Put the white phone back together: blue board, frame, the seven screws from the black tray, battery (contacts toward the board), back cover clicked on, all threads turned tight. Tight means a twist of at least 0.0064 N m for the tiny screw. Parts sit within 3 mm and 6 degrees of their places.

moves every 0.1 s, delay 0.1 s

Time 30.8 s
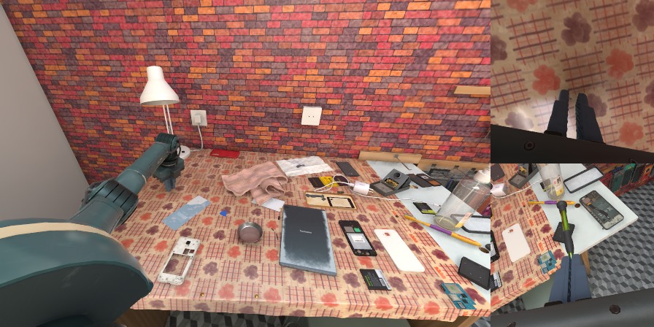C530 R644582289527570566593500462001e625548178 L426625414482598511552500586006e431573334 E535530

L498502499500489500500
L500503499500493500500
L500502500
L499503500
L499504500
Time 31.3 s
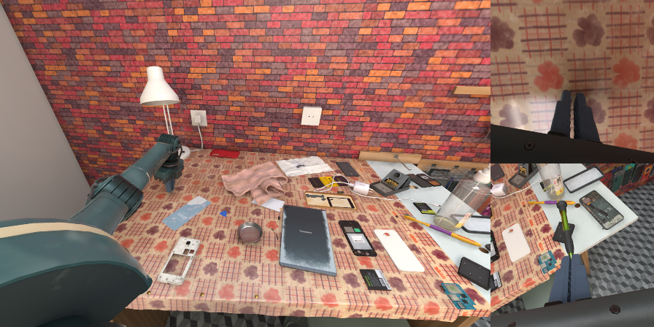C530 R644582289526570566593501462001e625548178 L426627414481598508538500592006e433571335 E535530

L500505500
L500505500
hold
hold
hold
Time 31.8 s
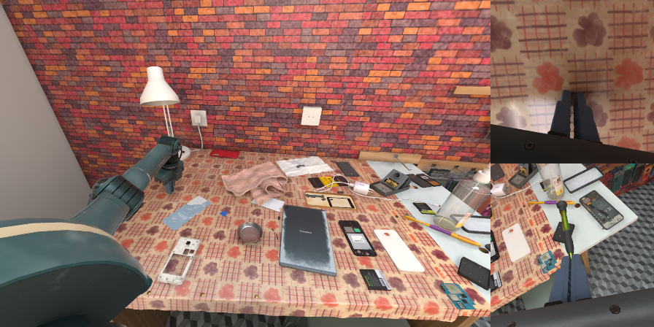C530 R644582289526570566593501462001e625548178 L426628414481598508539500592006e433571335 E535530

L500500500
L500498500
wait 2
L501501500
L500503500
L500503500
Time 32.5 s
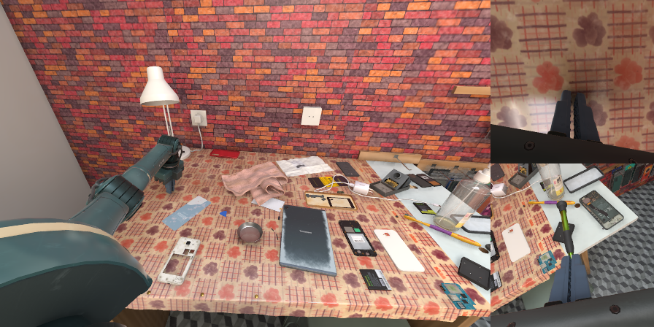C530 R644582289527570566593500462001e625548178 L426628414481598508539500592006e433572335 E535530

hold
hold
L500502500499500500497
hold
hold
hold
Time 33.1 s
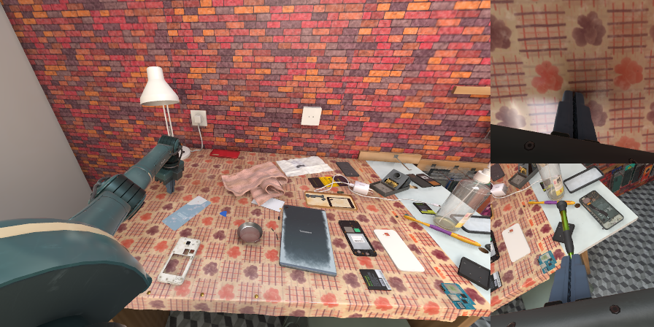C530 R644582289526570566593501462001e625548178 L426628415481598508538500592002e434571335 E535530

L500502499500500500500
hold
hold
L500491500
L501478499
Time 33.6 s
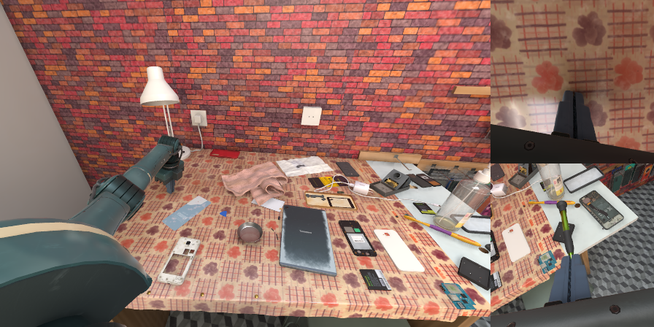C530 R644582289526570566593501462001e625548178 L426628414481598508538500592001e434571335 E535530

L508464494500504500500
L517459486499508499500
L529469477498515498500
L539482470497520498500
L545490466497523498500
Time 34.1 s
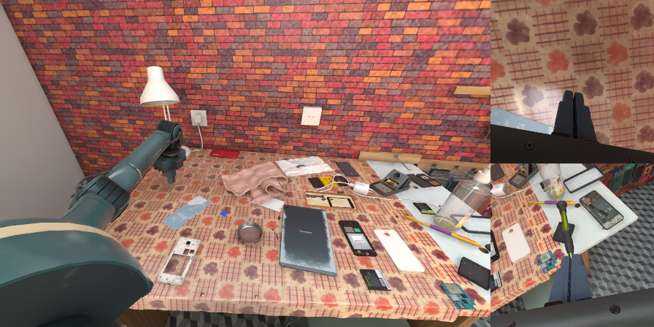C530 R644582289526570566593501462001e625548178 L433613409483598509549501587001e426571332 E535530

L546491465498523498500
L545492464498523498500e487501492
L546492464498524498500e489495495
L546492464498524498500e492491499
L546492465498523497500e496491501
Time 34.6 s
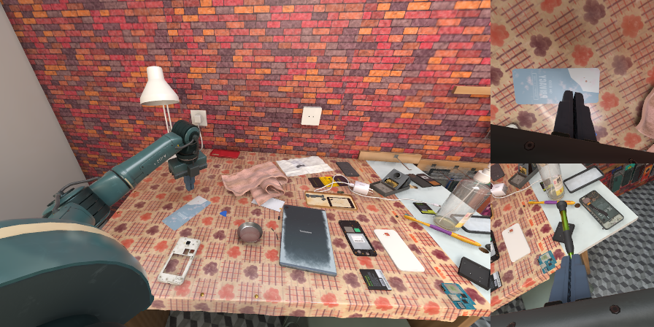C530 R644582289527570566593500462001e625548178 L456608391489599512580502560001e418572327 E535530

L546492465499523498500e502496503
L547491465499523498500e506497505
L547492464499524498500e509498507
L546491465500523498500e513497509
L546492465501523499500e516497511
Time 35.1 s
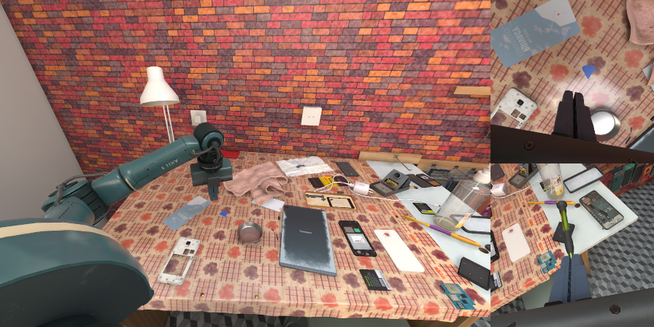C530 R644582289527570566593500462001e625548178 L479604372497599513598500522001e419570329 E535530

L546491465501523499500e518496512
L546491465501523499500e521495513
L545491465501523499500e526493514
L545492465502523499500e529491514
L545491465502523499500e532490514
